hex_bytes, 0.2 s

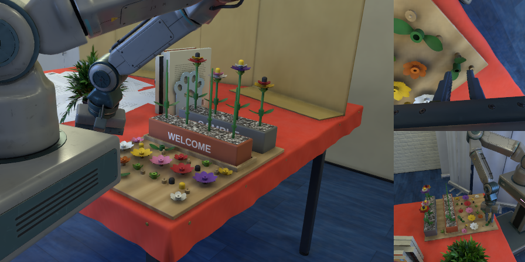R -238 396 908, -24 94 24, -95 -18 -26, 25. Base. Camera 442, 1 34 94, 100 -4 0

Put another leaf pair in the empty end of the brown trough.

8357D68AF82C7F97EBC4C800800800
